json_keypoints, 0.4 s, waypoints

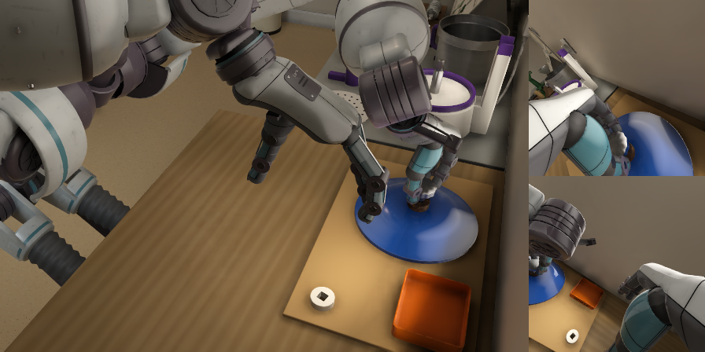R 658 -238 268, 0 0 -100, 100 0 0, 119, tips 21 -14 152, 30 130 154, 6 130 155. L 783 36 89, 0 -1 -100, -40 -91 1, 39, tips 22 -27 153, 30 -87 154, 6 -87 154. Base. Camera 786 -699 676, -29 71 -64, 93 38 -1
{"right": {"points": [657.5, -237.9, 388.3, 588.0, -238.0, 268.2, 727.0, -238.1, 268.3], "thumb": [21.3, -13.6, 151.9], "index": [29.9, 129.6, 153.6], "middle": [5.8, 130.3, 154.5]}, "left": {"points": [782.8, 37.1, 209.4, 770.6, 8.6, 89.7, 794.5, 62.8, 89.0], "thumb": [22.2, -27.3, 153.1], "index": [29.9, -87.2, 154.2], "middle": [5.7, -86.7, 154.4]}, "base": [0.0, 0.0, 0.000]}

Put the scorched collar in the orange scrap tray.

{"right": {"points": [658.0, -238.3, 388.1, 588.5, -238.2, 268.1, 727.5, -238.3, 268.1], "thumb": [21.2, -13.5, 151.9]}, "left": {"points": [781.9, 37.8, 219.4, 788.0, 16.2, 99.4, 775.6, 58.9, 99.3], "thumb": [23.6, -54.2, 146.1], "index": [29.1, -70.1, 149.6], "middle": [6.5, -76.9, 150.6]}, "base": [-0.1, 0.0, 0.000]}
